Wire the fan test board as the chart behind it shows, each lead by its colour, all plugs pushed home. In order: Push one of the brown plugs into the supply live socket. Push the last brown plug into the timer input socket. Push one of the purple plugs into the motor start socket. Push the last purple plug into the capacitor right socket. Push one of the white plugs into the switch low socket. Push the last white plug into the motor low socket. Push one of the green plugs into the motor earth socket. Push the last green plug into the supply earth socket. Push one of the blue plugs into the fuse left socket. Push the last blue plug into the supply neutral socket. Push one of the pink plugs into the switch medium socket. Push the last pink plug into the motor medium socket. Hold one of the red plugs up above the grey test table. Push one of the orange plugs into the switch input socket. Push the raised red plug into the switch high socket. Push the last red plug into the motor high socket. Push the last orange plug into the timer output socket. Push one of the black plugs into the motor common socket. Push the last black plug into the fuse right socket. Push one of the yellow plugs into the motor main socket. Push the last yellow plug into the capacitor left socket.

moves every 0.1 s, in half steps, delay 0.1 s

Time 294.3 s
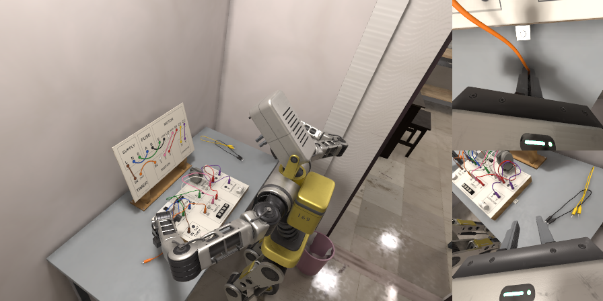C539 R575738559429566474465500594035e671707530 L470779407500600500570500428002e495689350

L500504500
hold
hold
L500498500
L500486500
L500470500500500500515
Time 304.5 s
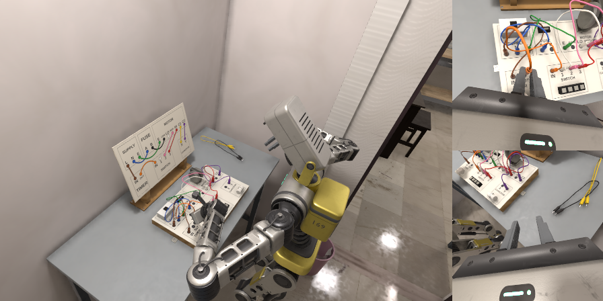C539 R587738552429566474465500594035e683707523 L497753437460579546575500566010e509698341

L500548500
L500532500
L500518500
L500508500
L500504500
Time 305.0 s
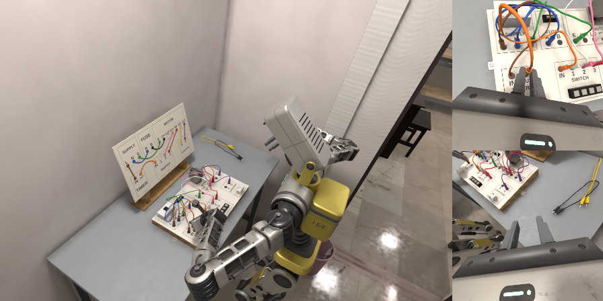C539 R587738552429566474465500594035e683707523 L497763437459579546575500566010e509701342

hold
hold
hold
L499502498
L501506497503500501500
L501508497
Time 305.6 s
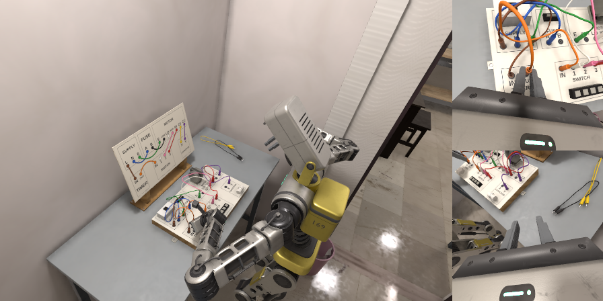C539 R587738552429566474465500594035e683707523 L497764436459579547575500566010e510701342

L502506499
L500506500
L500508500
L500510500
L500512500
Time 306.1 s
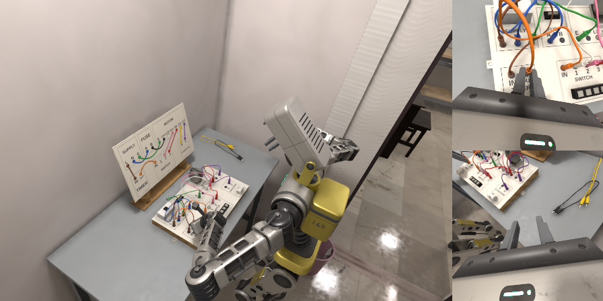C539 R587738552429566474465500594035e683707523 L497765436459578547575500566010e510702342

L499516498
L499520498500498500500
L499522498
L501522497
L501524497
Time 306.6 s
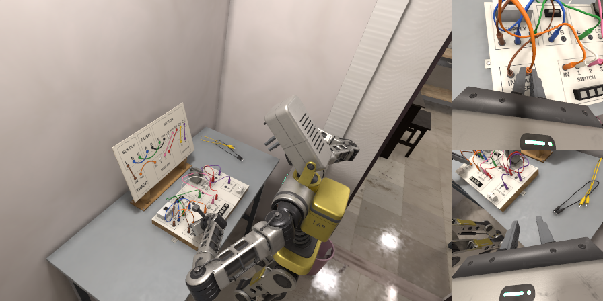C539 R587738552429566474465500594035e683707523 L497768436458577548575500566010e510703342

L501524497
hold
hold
hold
R495502503502504495500 L501508497
R492506507503508489500 L501500497496500497510
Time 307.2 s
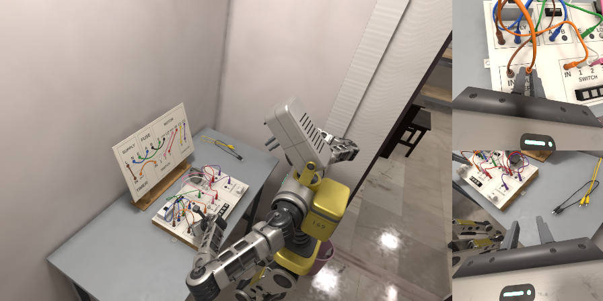C539 R587738552431568476467500594035e683707523 L497769436458577548575500566010e510704342

R488510511504516479500 L502498499496500497508
R486514517507526468500 L502496499
R485520522509534458500 L500490500
R481522524508538452500 L501482497
R481522524503540448500 L504466495
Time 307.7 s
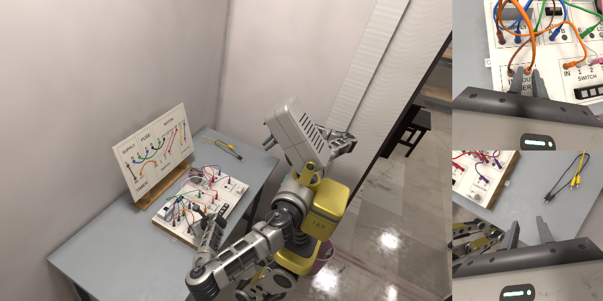C539 R583743557454589496493501600035e677697533 L498766436458578547575500566018e510703342

R481522524500542447500 L506452494502502499518
R483522523497542446500 L506434494503504501500
R483520519493542447500 L503422494501508502500e512458477
R482516517489542447500 L489420492502512503500
R483516514485542449500 L474428487504518503500
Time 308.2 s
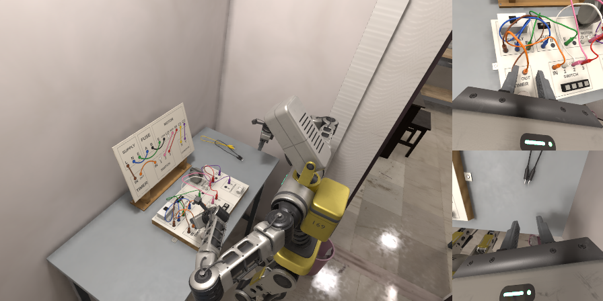C539 R578748563501600498532501595035e651688551 L497747434461577551579500561036e514694336

R482516512480542452500e385478532 L465446467505522502500
R481514511476540454500e382484523 L464464444506522503500
R480512509475540455500e388494512 L473480423507522505500
R480510509472538458500e387506503 L484490410507524505500
R481508506473534465500 L492494404506524503500
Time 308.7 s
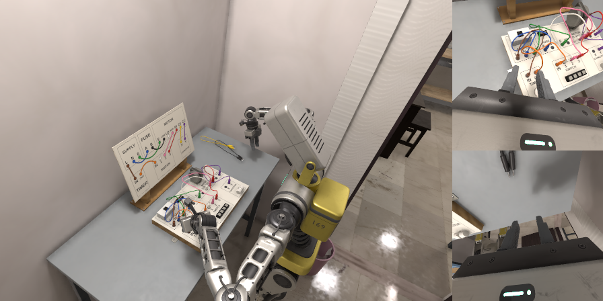C539 R573751565534590472562501579035e621686557 L490740418469573562589500545036e535689319

R483508507476530470500 L495496402506522503500
R485506506481524478500 L500496397506524503500
R490504503488516486500 L506496391506524503500e587510479
R494502501493508492500 L508494399506524503500
L507494414507522501500
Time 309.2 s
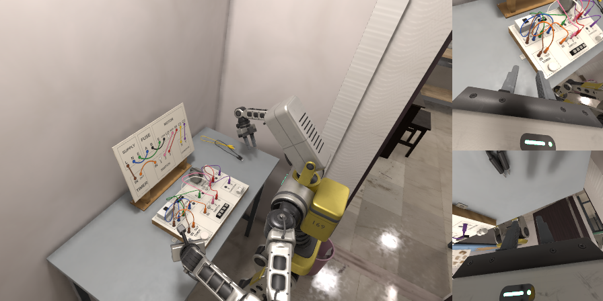C539 R570752566542577451576500565035e605691554 L490738390480568571596500527036e560689311

L504496438504516500500
L502498462503510501500
R501500502 L499500482501506502500
L499500494
hold
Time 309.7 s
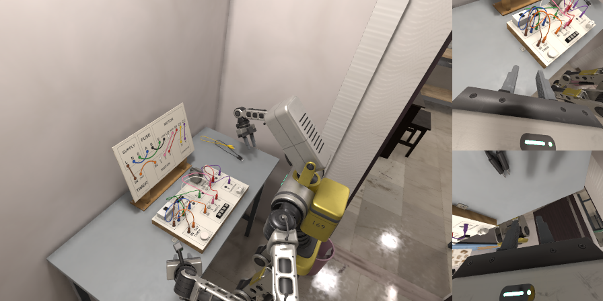C539 R570753566542577451576500565035e605691554 L491738381486566574598500518036e564691311

hold
hold
B507500500
B520500500
B532500500
B537500500
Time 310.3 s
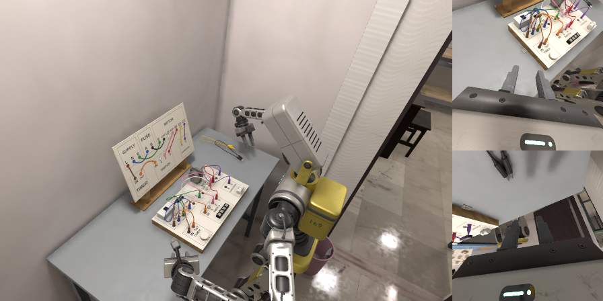C539 R562753571542577451576500565035e598691558 L483738385486566574598500518036e557691314

B530500500
B514500500
hold
hold
hold
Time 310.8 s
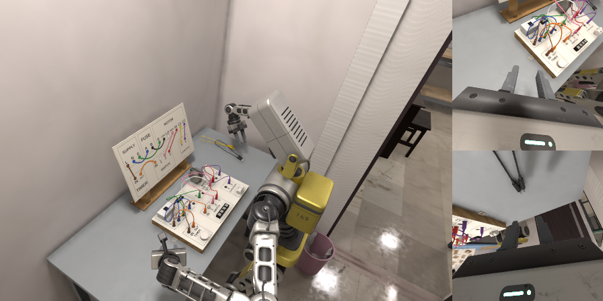C539 R557752573542577451576500565035e592691562 L478738388486566574598500518036e550691318

hold
hold
hold
hold
hold
R499512503500500500485
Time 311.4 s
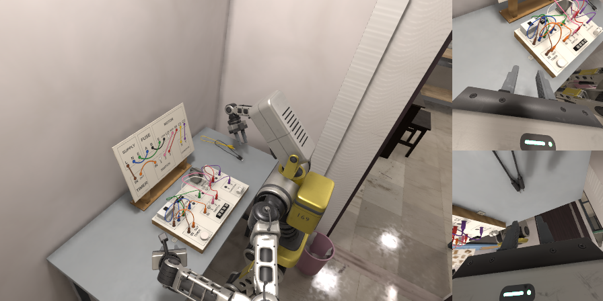C539 R557753573542577451576500565035e592691562 L478738388486566574598500518036e551691318

R496528505
R493544508
R490556510500498500500
R489560513
R491560512
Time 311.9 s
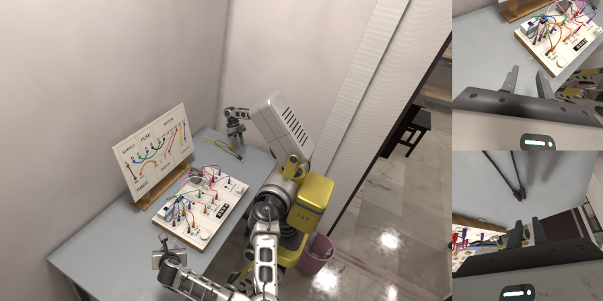C539 R555764576543576451575500566020e584699558 L478738388486566574598500518036e551691318

R492556511
R495550507
R497538502
R498528501e455540461
R500522500e454540455
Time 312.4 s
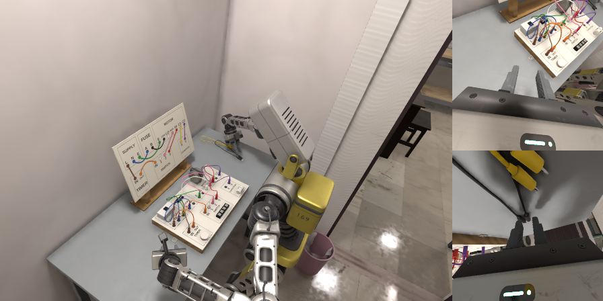C539 R554775577542576451575500566020e572710550 L478738388486566574598500518036e551691318

R503518496500498500500e482520480
R503514498e522492515
R510508494e556468547
R516504484
R517504481
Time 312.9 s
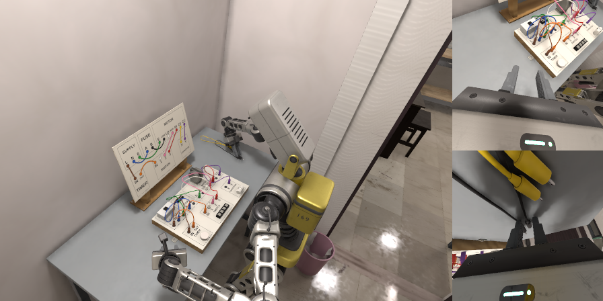C539 R555778576543576452574501567021e578708554 L478738388486566574598500518036e551691318

R513504486
hold
hold
hold
R503506498502500499480
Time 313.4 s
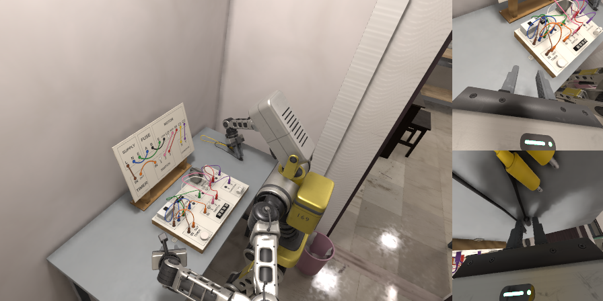C539 R557778574542577452575501567020e582706556 L478738388486566574598500518036e551691318

hold
hold
hold
hold
hold
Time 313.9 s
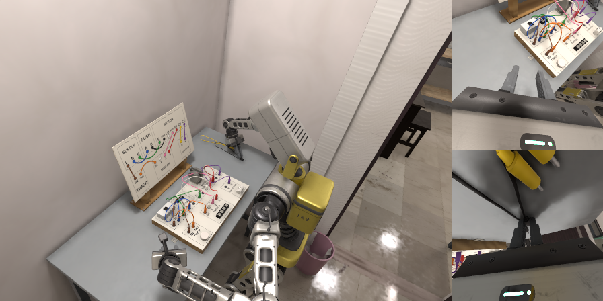C539 R557778574542577452575500567011e583706557 L478738388486566574598500518036e551691318

R500496500
R501488502
R503480505499496498500
R504472511500490500500
R510470526500480500500
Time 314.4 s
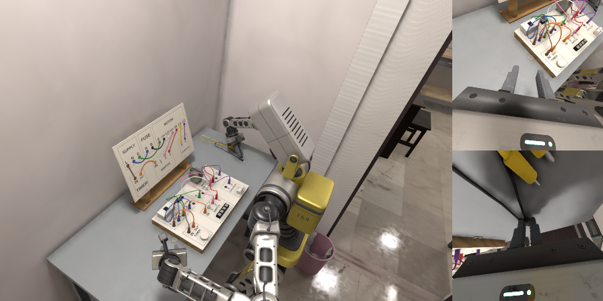C539 R557774575544577454572500569011e583703557 L478738388486566574598500518036e551691318

R518474540500470500500
R526482554500460500500
R529486564500452500500
R531488568500450500500
R529488568502450499500
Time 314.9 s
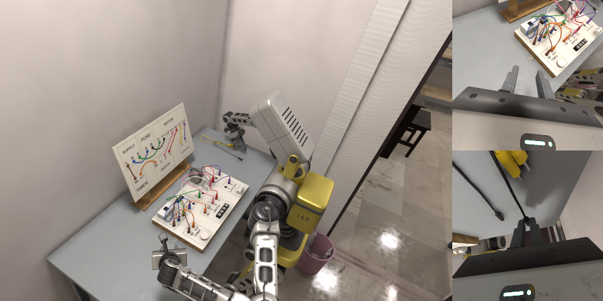C539 R564769589558577472543501590011e580702556 L478738388486566574598500518036e551691318

R524484564502454499500
R519476558500460500500
R510464547500470500500
R504456537502482499500
R498452524502490499500
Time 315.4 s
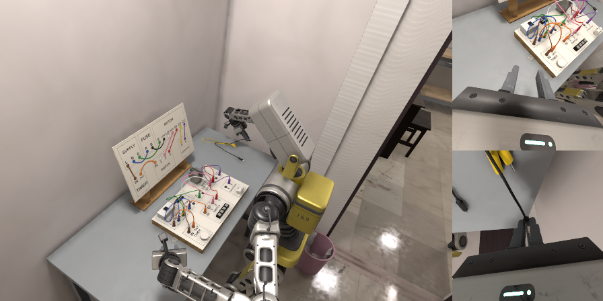C539 R568760604564577493512500599011e580698557 L478738388486566574598500518036e551691318

R495454516
R494466510500500500500
R496478505
R497490504
hold
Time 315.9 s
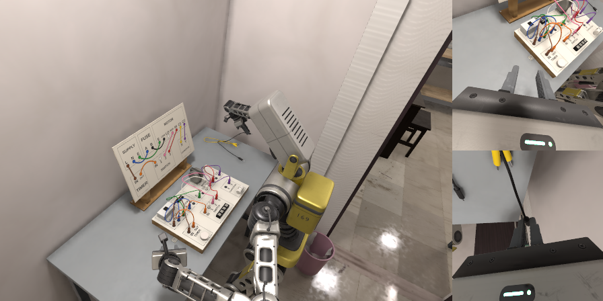C539 R567754606564577493511500599011e578696556 L478738388486566574598500518036e551691318

R500500500
hold
hold
hold
R496504489500506500500e497494499
R490510474500512500500
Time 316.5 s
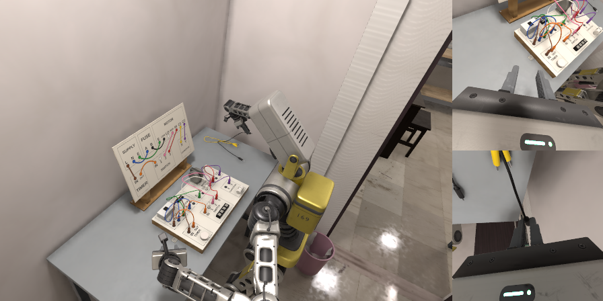C539 R567754606564577493511500599011e578695556 L478738388486566574598500518036e551691318

R480516452500520500500
R473520435498528501500
R469524424498534501500
R468526419500536500500
R475528427500534500500
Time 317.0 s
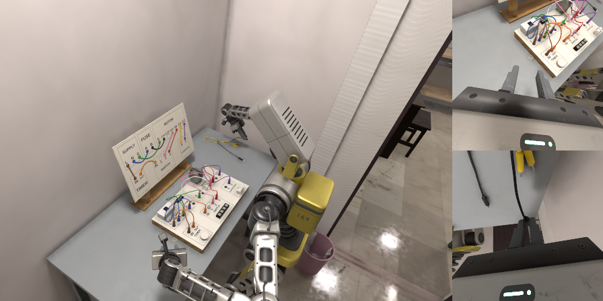C539 R561759590560577478534500594011e580695557 L478738388486566574598500518036e551691318

R483532441498528501500
R499538466498518501500e506510503
R515544487500510500500
R523544501
R525546504
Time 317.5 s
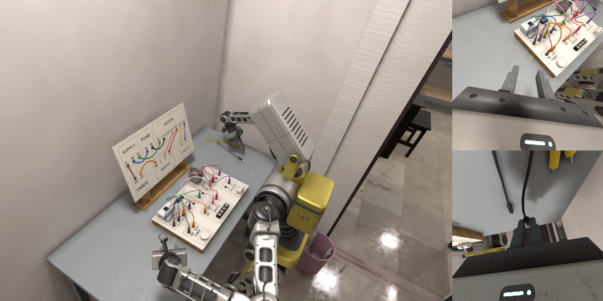C539 R560769580556576468550500586011e583699558 L478738388486566574598500518036e551691318

R519542505
R509534504
R501524502
R500516500500500500513
R500508500
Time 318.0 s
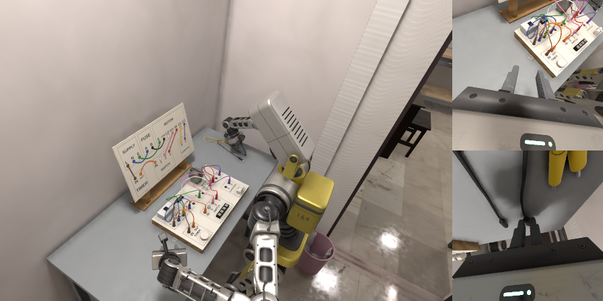C539 R563778581556577468551500586012e582704557 L478738388486566574598500518036e551691318

hold
hold
hold
hold
R500498500
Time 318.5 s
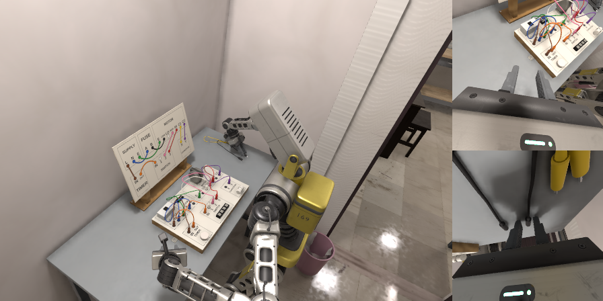C539 R563778581556577468551500586024e582704557 L478738388486566574598500518036e551691318

R500490500
R500480500
R497468504501500502500
R494460510503500505512
R486466524508500514500
